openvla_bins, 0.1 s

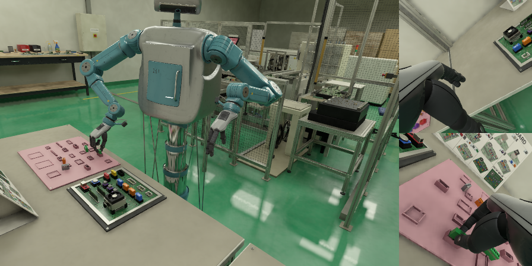R -515 85 1258, -10 93 35, -72 17 -67, 0, tips 15 38 124, 16 57 125, 6 43 72. L 66 50 924, -6 92 38, 52 -29 80, 96, tips 15 12 123, 21 -106 124, 4 -106 125. Base. Camera 622, 6 -92 -38

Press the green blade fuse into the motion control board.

128 128 128 128 128 128 0 128 128 128 128 128 128 128 128 127 128 128 128 128 128 128 255 128 128 128 128 128 128 128 128 128 128 128 128
